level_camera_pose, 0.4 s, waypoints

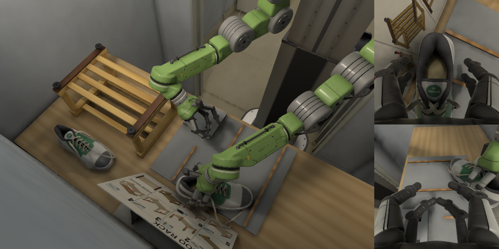R 44 859 462, 63 64 -43, -56 0 -83, 53, tips 18 -38 147, 18 31 147, -18 6 145, -18 -7 145. L -6 954 280, -33 94 5, 17 1 98, 110, tips 18 63 147, 18 -63 147, -18 -62 147, -18 63 146. Base. Camera 1024, -4 87 49, 100 4 0
R511715366563564457444500417053t500500500i500500500m500500500r500500500 L499739320467594505517501598110t500500500i500500500m500500500r500500500 B500500500

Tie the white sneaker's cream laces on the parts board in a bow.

Rm500499499r500503499 L498739320467594505517501598084t500487500i500513500m500513500r500486501
